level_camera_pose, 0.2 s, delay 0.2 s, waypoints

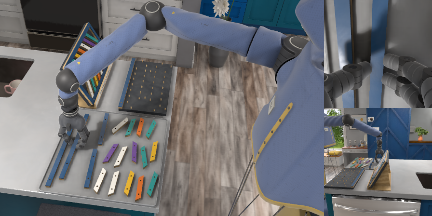R -308 1200 1058, 0 100 0, 99 0 -13, 14, tips 0 -21 176, 15 16 178, -15 16 178. Base. Camera 2149, 4 67 74, 100 -6 0
R423800515500600500599500487014t500500500i500500500m500500500 B500500500

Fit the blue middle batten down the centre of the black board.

R432790517501600500599499487001t500514495i500490497m500490496
